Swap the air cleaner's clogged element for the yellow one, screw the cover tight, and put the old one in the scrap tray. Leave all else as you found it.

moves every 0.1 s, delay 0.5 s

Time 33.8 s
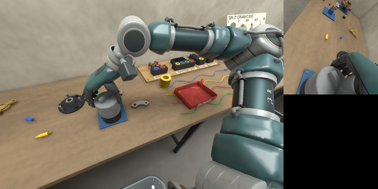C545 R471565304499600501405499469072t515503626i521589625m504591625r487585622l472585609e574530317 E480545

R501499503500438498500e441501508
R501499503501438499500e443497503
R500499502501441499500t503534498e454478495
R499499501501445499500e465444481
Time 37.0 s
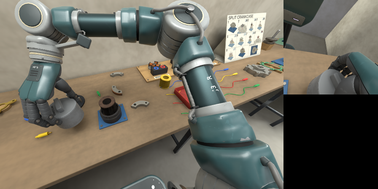C545 R443567292501600499474500403070t515501626i521584626m504589625r487586621l472585609e526522321 E480545

R500506499
hold
hold
Rt499519501i499491500m501494500r501496500
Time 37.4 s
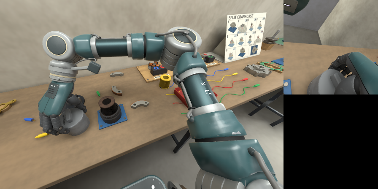C545 R443576292500600499466499406070t515501626i521584626m504589625r487586621l472585609e529530325 E480545

Rt500501500i500500501m500499500r500500501
R500505499t500499500i500501500m500501500r500501500l500501500
R500502499t500499500i500502500m500502500r500502500l500502500
R500491499t500499500m500502500r500502500l500502500
R500479499t500499500i500503500m500503500r500503500l501501500
R501465499501501500500t500494499i500512500m500512500r500512500l501507498e500482494
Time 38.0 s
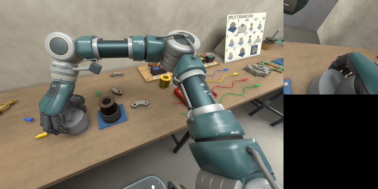C545 R443576292499600498466498406071t515500626i521584626m504589625r487586621l472585609e529532325 E480545

R503457500500503500500t500493498i500516499m500515500r500518500l500514495e503485495
R512462504500513500500t501493498l500513495e520491499
R523476510500526500500i500508498l499509496
R537490517501540499500r500501500
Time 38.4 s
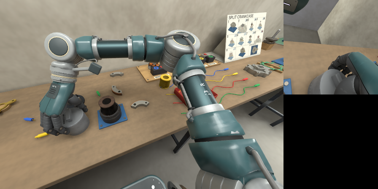C545 R443574292500600499466499406076t515498625i521586626m504591625r487589622l472587609e529531325 E480545

R545497519500549499500l500502499e583485485
R546501519500550500500t500499500e582485476
R541501516500546500500e570487472
R529501512500534500500e548493477
